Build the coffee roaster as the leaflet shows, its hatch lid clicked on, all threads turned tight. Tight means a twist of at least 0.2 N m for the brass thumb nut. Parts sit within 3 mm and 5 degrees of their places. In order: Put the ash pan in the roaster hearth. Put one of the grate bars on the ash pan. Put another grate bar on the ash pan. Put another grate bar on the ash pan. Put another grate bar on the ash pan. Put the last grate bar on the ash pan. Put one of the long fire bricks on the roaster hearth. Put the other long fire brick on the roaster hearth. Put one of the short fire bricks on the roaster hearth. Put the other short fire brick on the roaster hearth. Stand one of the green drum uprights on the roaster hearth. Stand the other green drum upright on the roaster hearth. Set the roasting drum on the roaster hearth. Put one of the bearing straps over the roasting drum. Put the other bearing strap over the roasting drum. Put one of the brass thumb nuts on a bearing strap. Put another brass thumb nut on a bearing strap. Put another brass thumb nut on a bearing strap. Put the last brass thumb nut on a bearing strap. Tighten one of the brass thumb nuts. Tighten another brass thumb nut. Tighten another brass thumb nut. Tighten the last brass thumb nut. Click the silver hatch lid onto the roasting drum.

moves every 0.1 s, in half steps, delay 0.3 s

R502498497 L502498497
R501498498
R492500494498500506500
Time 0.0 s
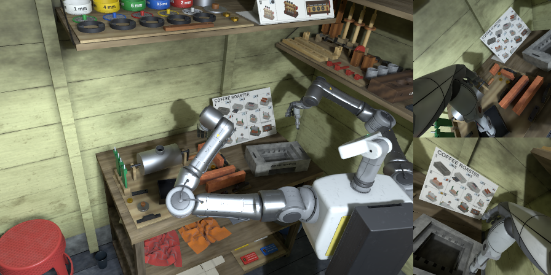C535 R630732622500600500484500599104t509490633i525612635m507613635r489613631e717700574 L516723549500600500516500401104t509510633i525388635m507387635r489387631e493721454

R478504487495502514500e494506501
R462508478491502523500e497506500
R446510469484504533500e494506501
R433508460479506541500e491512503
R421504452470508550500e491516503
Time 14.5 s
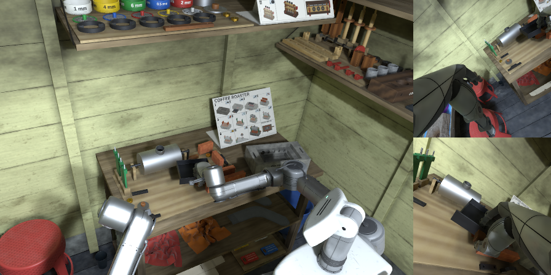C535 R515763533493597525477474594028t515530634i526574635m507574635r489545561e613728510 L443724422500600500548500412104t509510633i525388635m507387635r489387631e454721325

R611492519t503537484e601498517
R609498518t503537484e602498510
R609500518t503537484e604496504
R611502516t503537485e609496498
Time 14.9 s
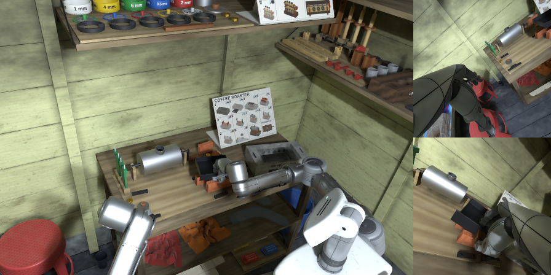C535 R535761536493597525477474594028t515530634i526574635m507574635r489547560e629728514 L443724422500600500548500412104t509510633i525388635m507387635r489387631e454721325

R611504516t503537484e606496491
R609506518t503537484e604494484
R609504518t503537484e608486478
R608504517t503537484
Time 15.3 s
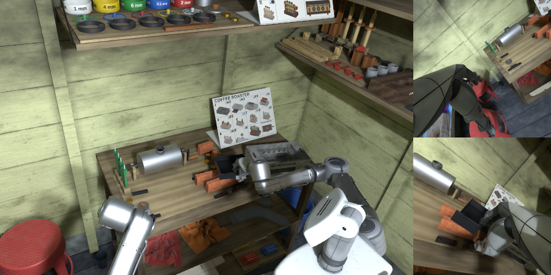C535 R558761540493597525477474594028t515530634i526574635m507574635r489547560e653727515 L443724422500600500548500412104t509510633i525388635m507387635r489387631e454721325

R608504517t503537484
R608506517t503537484
R606508516500502500500t503537484e598472451
R605514517t503537484e590468448
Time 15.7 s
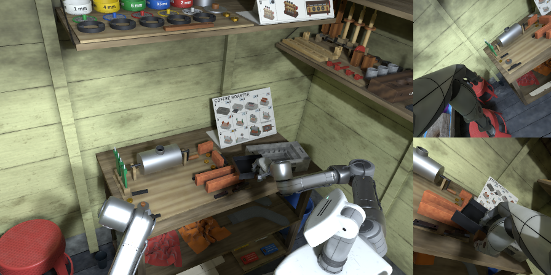C535 R584763544493597525477474594028t515530634i526574635m507574635r489547560e683724508 L443724422500600500548500412104t509510633i525388635m507387635r489387631e454721325

R605518517t503537484i497479493e589466443
R603526516t503537484e581468440
R599532515t503537485e567466442
R593544514t502537485e557476447
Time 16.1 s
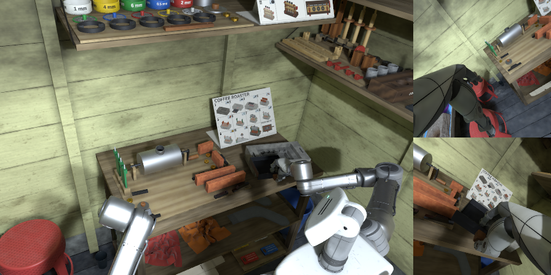C535 R607767548494597524478475594028t515530634i525574635m507574635r489547560e704717496 L443724422500600500548500412104t509510633i525388635m507387635r489387631e454721325

R587558512t502537485e541492455
R569566509t502537485e529506469
R547570506t502537484e515520486
R528566502t502537485e501530498
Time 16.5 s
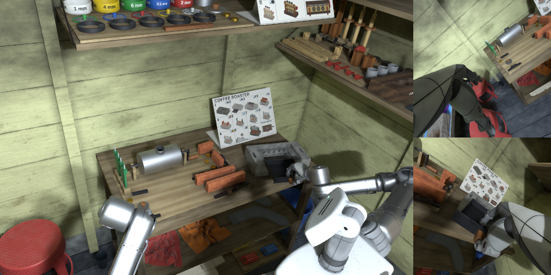C535 R627777551494597524478475594028t515530634i525574635m506574635r489547560e717712484 L444724422500600500548500412104t509510633i525388635m507387635r489387631e454721325

R512554501t502537485
R504534498t502537485
Rt502537485
R501498498t502537485
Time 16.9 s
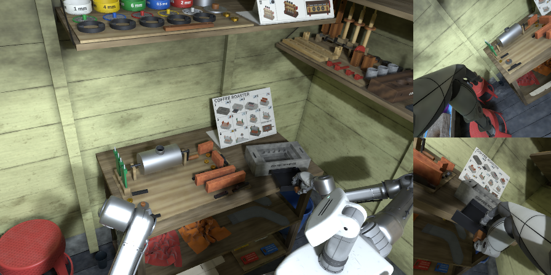C535 R634792553494597524478475594028t515530634i525574635m506574635r489547560e719717482 L444724422500600500548500412104t509510633i525388635m507387635r489387631e454721325

Rt502537485
Rt501537485
Rt501537485
Rt501537485
R498496499t501537485
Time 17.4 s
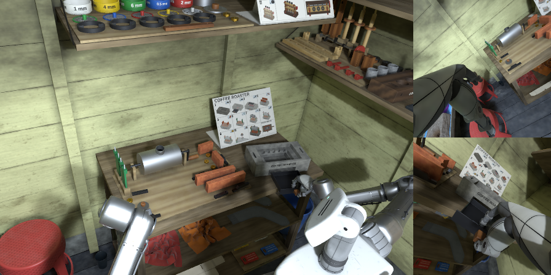C535 R634794553494597524478475594028t515530634i525574635m506574635r489547560e719718483 L444723422500600500548500412104t509510633i525388635m507387635r489387631e454721325

Rt501537485
Rt501537485
Rt501537485
Rt501536485
Rt501536485
R500498500503498500500t500536485
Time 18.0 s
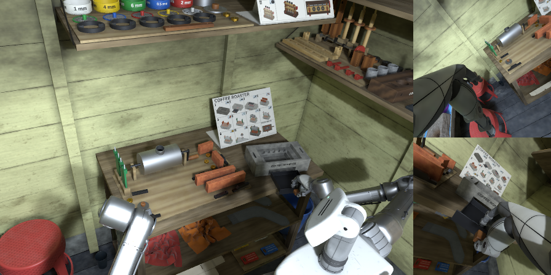C535 R634794553494597524478475594028t515530634i525574635m506574635r489547560e718718483 L444723422500600500548500412104t509510633i525388635m507387635r489387631e454721325

R499498504t500536485
R500498507t500536485
R500498507504498501500t500536485
R500498507t500536485
R501498506t500536485
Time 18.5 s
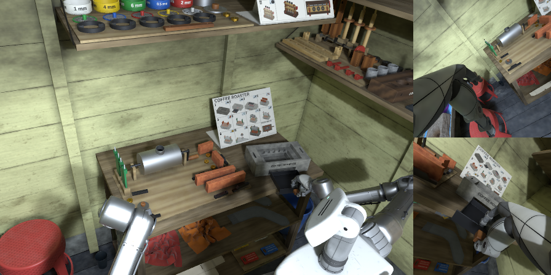C535 R634794554494597525477475594028t515530634i525574635m506574635r489547560e718719483 L444723422500600500548500412104t509510633i525388635m507387635r489387631e454721325

R500498507503500500500t500536485m500480491
R500498507t500536485i499480493
R500496507t500536485
R498496506t500536485
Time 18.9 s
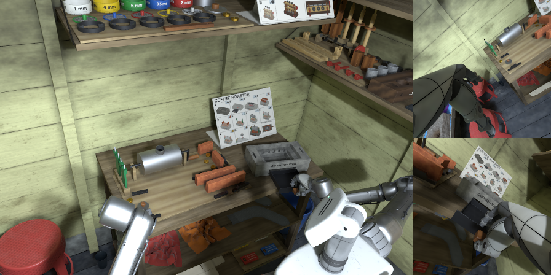C535 R634795556494596526476473593028t515530634i525574635m506574635r489547560e718720483 L444723422500600500548500412104t509510633i525388635m507387635r489387631e454721325

R498496506t500537485i497481494
R500496507t500537485
R500496507t500537485
R498496506t500537485
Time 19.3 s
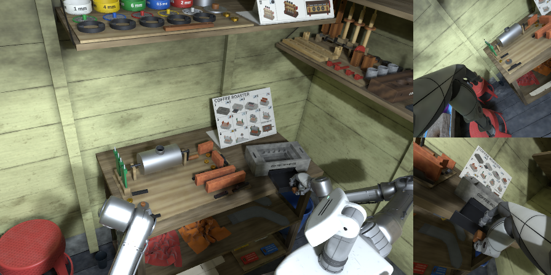C535 R633795558494596526476473593028t515530634i527573635m509574635r489547560e717721484 L444723422500600500548500412104t509510633i525388635m507387635r489387631e454721325

R498496506502498501500t500537485
R498496506t500537485
R501496496t500538484i497482494
Rt500538485
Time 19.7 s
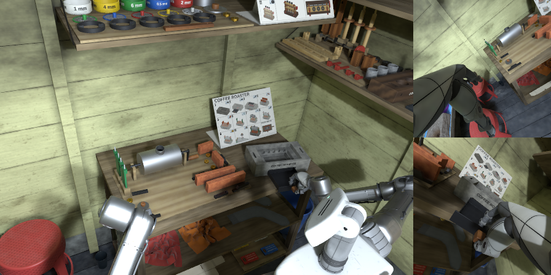C535 R633795559494596526476473593028t515529634i526573635m509574635r489547560e717721485 L444723422500600500548500412104t509510633i525388635m507387635r489387631e454721325

R500496497t500538484
Rt501538484
Rt501538484
Rt501538484
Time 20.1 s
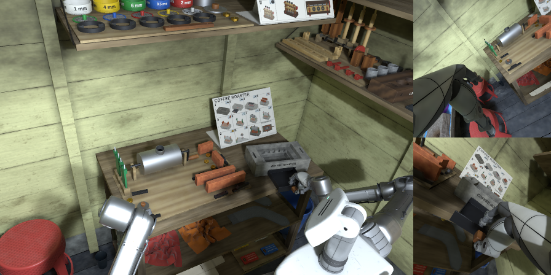C535 R633795559494596526475473593028t515529634i526572635m508573635r489547560e717721485 L443724422500600500548500412104t509510633i525388635m507387635r489387631e454721325

R501496496t501538484
R502496490t501538484
R505496482t501538484
R506496477t501538484
R505496479t501538484
R504496488t501538484
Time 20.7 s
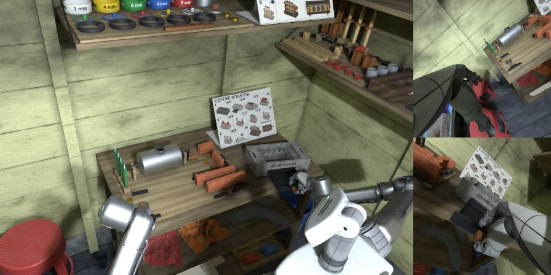C535 R633795558494596526475473593028t515529634i526573635m508573635r489547560e717720484 L444724422500600500548500412104t509510633i525388635m507387635r489387631e454721325

Rt501538484
Rt501538484
Rt501538484
Rt501538484
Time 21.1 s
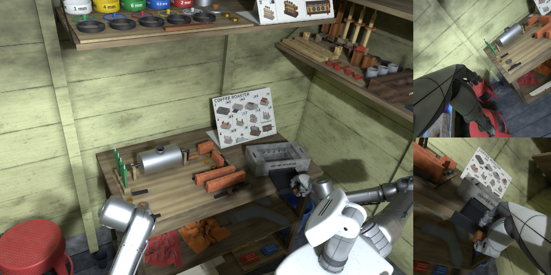C535 R634795555494596526475473593028t515529634i526573635m508573635r489547560e718720483 L444723422500600500548500412104t509510633i525388635m507387635r489387631e454721325

Rt501538484
R502496497t501538484
Rt501538485
Rt501538485
Rt502538484
Rt502538484
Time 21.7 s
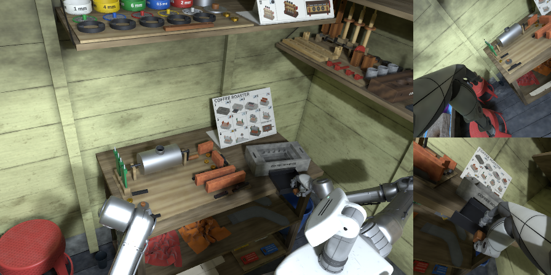C535 R634795555494596526475473593028t515529634i526573635m508573635r489547560e719720483 L444723422500600500548500412104t509510633i525388635m507387635r489387631e454721325

Rt502538484
R501496498500502500500t502538485
R501496498500506500500t502538485
R500496500500508497500t502538485
R499496502500506497500t502538484
R500496500500504500500t502538484
Rt502538485
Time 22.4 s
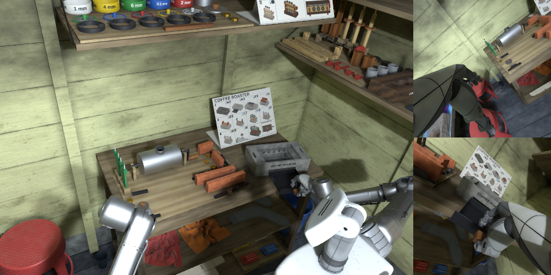C535 R634795555494596526477474594028t515529634i526573635m508573635r489547560e718720483 L444723422500600500548500412104t509510633i525388635m507387635r489387631e454721325

Rt502538485
Rt502538485
Rt502538485
R500496500t502538485
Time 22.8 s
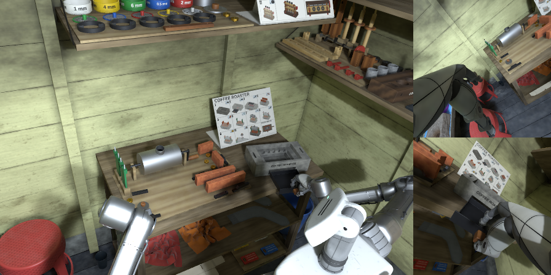C535 R634795555496597525480475595028t515529634i526573635m508573635r489547560e717720484 L444723422500600500548500412104t509510633i525388635m507387635r489387631e454721325

R499496504t502538485
R498494506t502538485
R498494506t502538485
R498496506t503538485
R500496507t503538485
R499496509t503538485
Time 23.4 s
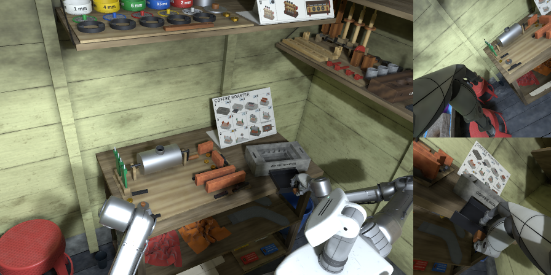C535 R634795556496597525480475595028t515529634i526573635m508573635r489547560e717721485 L444723422500600500548500412104t509510633i525388635m507387635r489387631e454721325

R497496508t503538485
R498496506t503538485
R498494506t503538485m497480491
R498494506t503538485
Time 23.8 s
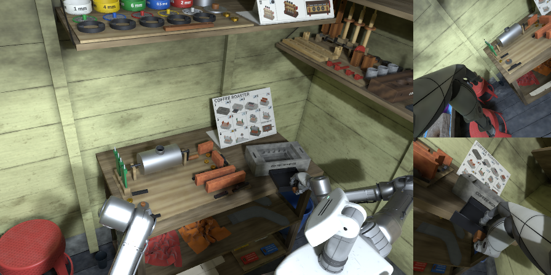C535 R634795559496597525480475595028t515529634i526573635m508573635r489547560e716722485 L444723422500600500548500412104t509510633i525388635m507387635r489387631e454721325

R500496507t503538485
R501498506t503538485
Rt503538485
R501496498503502500500t503538485
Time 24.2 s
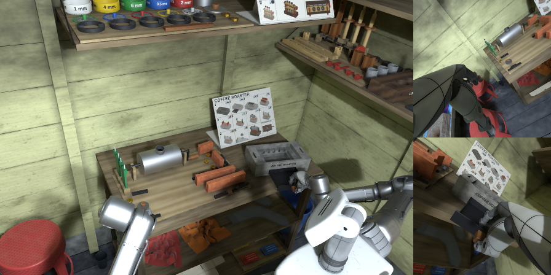C535 R633794560496597525480475595028t515529634i526573635m506573635r489547560e715722486 L444723422500600500548500412104t509510633i525388635m507387635r489387631e454721325

Rt503538485
Rt503538485
Rt503538485
R499496504t503538485
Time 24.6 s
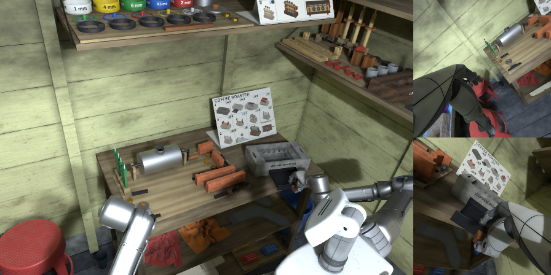C535 R633795561497597525480475595028t515529634i526573635m506573635r489547560e715722486 L444724422500600500548500412104t509510633i525388635m507387635r489387631e454721325

R498496513t503538485
R497496522499500502500t503538485
R493496531t503538485
R492496536t502538485
R492496536t502538485
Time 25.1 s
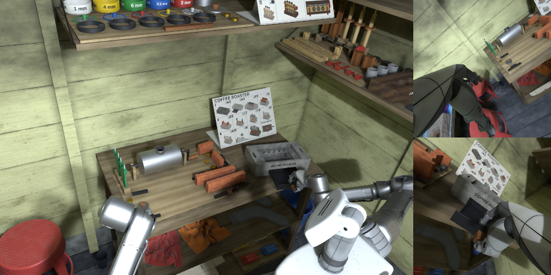C535 R632795563496597525480475595028t515529634i526573635m506573635r489547560e714723487 L444724422500600500548500412104t509510633i525388635m507387635r489387631e454721325

R492496536t502538485
R492494536t502538485m500481491e475504522
R492496533t502538485e476504520
R494496530t502538485e479514517
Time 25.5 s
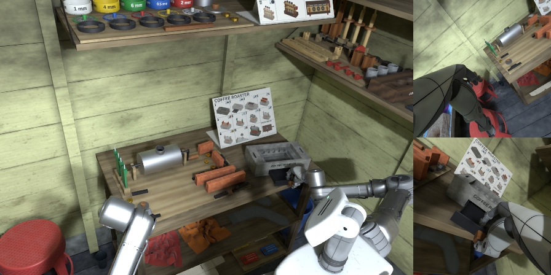C535 R630795571496597524480476595028t515529634i526573635m506573635r489547560e710726491 L444724422500600500548500412104t509510633i525388635m507387635r489387631e454721325

R496498524t502538484e486516510
R496498519t502538484e485510511
R498498513t502538485
Rt502538485
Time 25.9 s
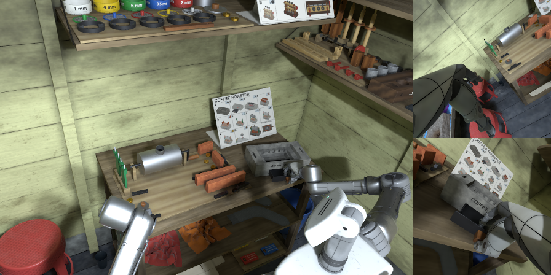C535 R629795579496597524480476595028t515529634i526573635m508573635r489547560e706727494 L444724422500600500548500412104t509510633i525388635m507387635r489387631e454721325

Rt502538485
Rt502538484
Rt502536486i497483495m498482492
Rt500518495i499492498m499491497
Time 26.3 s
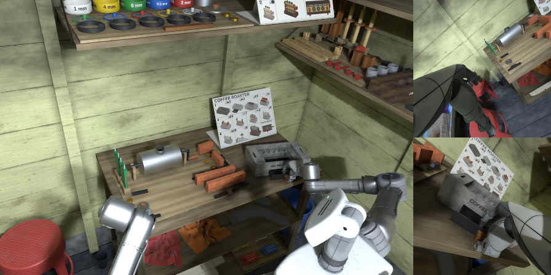C535 R628795581496597524480476595028t515529634i526573635m508573635r489547560e705727495 L444724422500600500548500412104t509510633i525388635m507387635r489387631e454721325

Rt500499500i501500500m501500500
Ri500501500m501500500
Ri500501500m500501500
Rt500501500
Rt500500499i500501500m500501500
Rt499496500i500505500m500505500r500499501
Rr500498505
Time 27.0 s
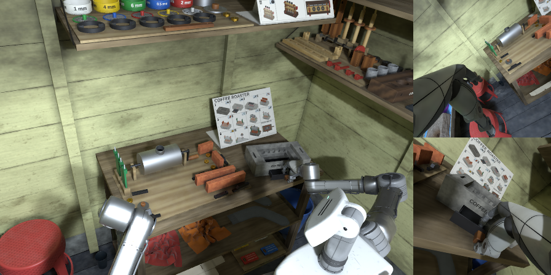C535 R628795581496597525480475595033t514526634i526575635m507575636r489547560e705727495 L444724422500600500548500412104t509510633i525388635m507387635r489387631e454721325

Rm499503500r500497507
Rt500499500i499500500m499499500r500497507
Rt500501500i499498500r500499506
hold
R501484498i500499500r500500503
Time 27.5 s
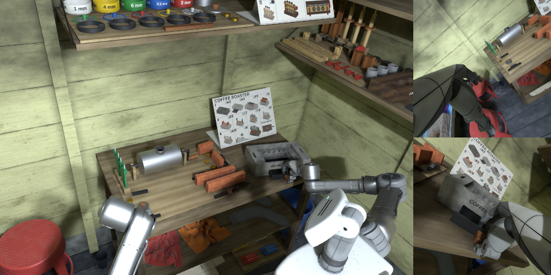C535 R628795581496597525480475595041t514522634i526579635m507580636r489544566e705727495 L444724422500600500548500412104t509510633i525388635m507387635r489387631e454721325

R502462497
R509462480500498500500
R519480455
R526500445502496501500
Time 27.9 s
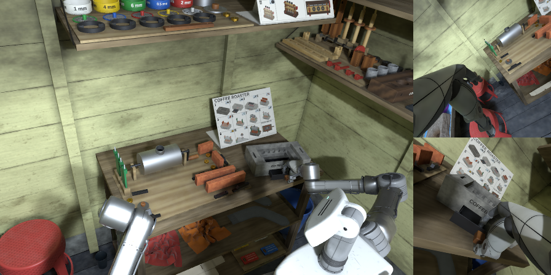C535 R628794581496597525480475595038t514523634i525577635m507578636r489544571e705727495 L444724422500600500548500412104t509510633i525388635m507387635r489387631e454721325

R527514443500496503500
R520528458500496503500
R510538478
R501532498
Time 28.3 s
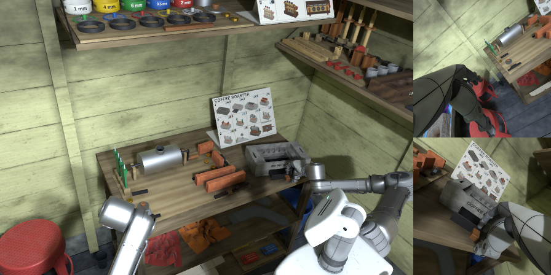C535 R632790572495597526478474594038t514523634i525577635m507578636r489543571e713721488 L444723422500600500548500412104t509510633i525388635m507387635r489387631e454721325

R495514514
R494502523
R493498527
R494498530e480504518
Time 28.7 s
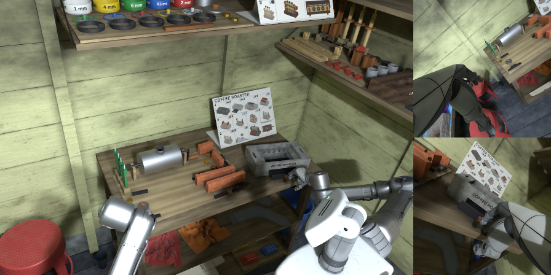C535 R634796569494596526477474594038t514523634i525577635m507578636r489543571e714725488 L444723422500600500548500412104t509510633i525388635m507387635r489387631e454721325

R493498531
R492496529i500502501
R495498521
R497498518
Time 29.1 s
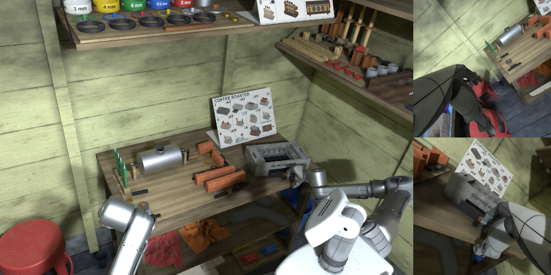C535 R632796575494597525477474594037t514523634i525576635m507578636r489543571e710726491 L444723422500600500548500412104t509510633i525388635m507387635r489387631e454721325

R498498513i501503500
hold
R501498498
R502498494i500503500
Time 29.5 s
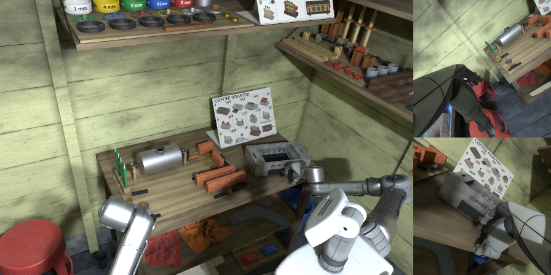C535 R631796580494597525477474594038t514523634i525577636m507578636r489543571e708727493 L444723422500600500548500412104t509510633i525388635m507387635r489387631e454721325

hold
Ri500499500
Ri500498500
Rt500501500i500499500m500499500
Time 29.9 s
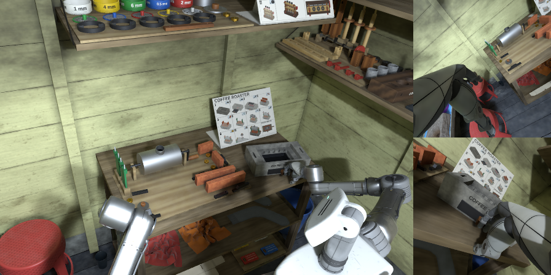C535 R631796580494596526477474594039t514523634i526579636m507578636r489543571e708727493 L444724422500600500548500412104t509510633i525388635m507387635r489387631e454721325

R503496492t501505500i500496500m500496500
R505490482t501506500i500494500m500494500
R502470480m500494500
R496446485t500501500i500498500m500499500
R469444471496498499500t501509498i499495499m500496498r500500499
R435460443492496497500t500501500i500498500m500499500r500501500
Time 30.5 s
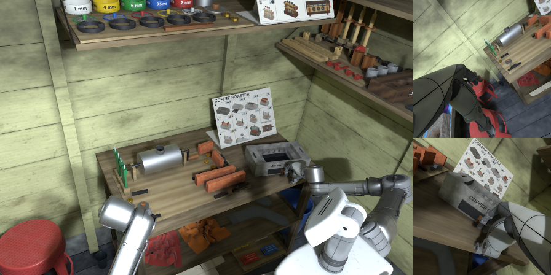C535 R631795578494597525477474594029t515528634i526574636m507573636r489543571e710725491 L444724422500600500548500412104t509510633i525388635m507387635r489387631e454721325

R411476421491496496500t500504499i500497499m500497499e470496525
R405486416490496498500t500508498i499495499m500495499r500501497e461506531
R405492416490494498500t500499500i500501500m501500500r500499500e450518536
R403492415490494498500i500502501m500502501r500499501e441524539
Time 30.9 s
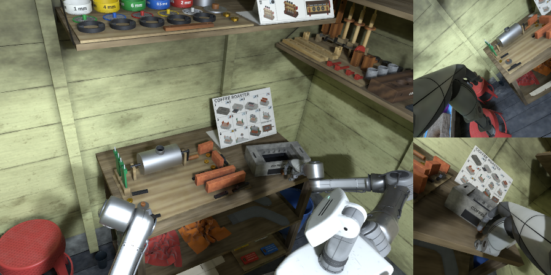C535 R622785569494597522475477594021t516533634i526570635m506570635r489544571e707721494 L444723422500600500548500412104t509510633i525388635m507387635r489387631e454721325

R406492415490494498500e433524541
R405494416488494496500e424524542
R405492416488496496500e414524543
R405492416491496496500e407526540
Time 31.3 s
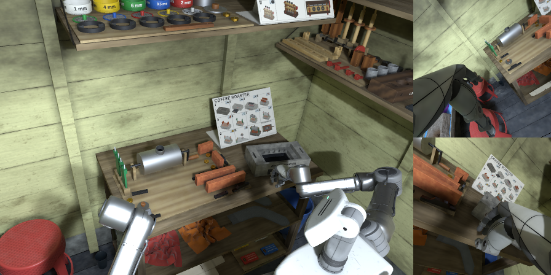C535 R603784553495599516472483595019t516534633i525569635m507569635r489543571e699724500 L443723422500600500548500412104t509510633i525388635m507387635r489387631e454721325

R405492416491494496500e402522536
R406492415490494498500e391520531
R407492416490496498500e390518525
R406492418491494496500e380516519
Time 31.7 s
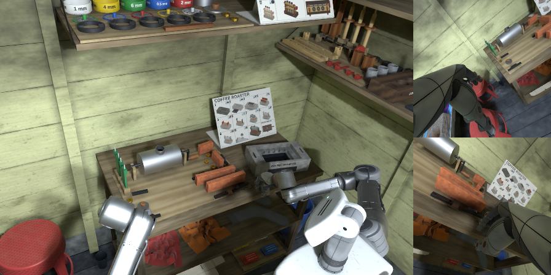C535 R579782532498600507468492594023t515532634i525571636m507570635r489543572e676731510 L443724422500600500548500412104t509510633i525388635m507387635r489387631e454721325

R405492416489494495500e377512512
R406492418488496496500e378510503
R407492416490496498500e377506495
R407492416491494499500
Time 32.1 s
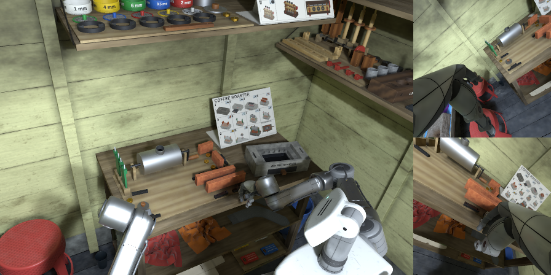C535 R561781516500600501464499593023t515532634i525571636m507570635r489543572e657733514 L443724422500600500548500412104t509510633i525388635m507387635r489387631e454721325

R410494420492494497500
R416498424491496496500e392494476
R431506438492496497500e414478479
R452514457496496499500e443480484
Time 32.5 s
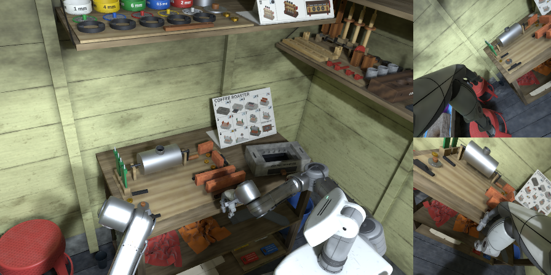C535 R537780495504600493461508592023t515532634i525571636m507570635r489543572e624736512 L443724422500600500548500412104t509510633i525388635m507387635r489387631e454721325

R476514476e472496491
R494506491499500502500e491502496
hold
R503498500499500502500
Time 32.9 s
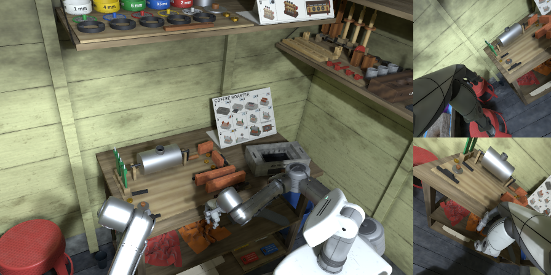C535 R524782483507599488459514590023t515532634i526571636m507570635r489543572e610732508 L443724422500600500548500412104t509510633i525388635m507387635r489387631e454721325

hold
B503502500
B509508500
B518517500
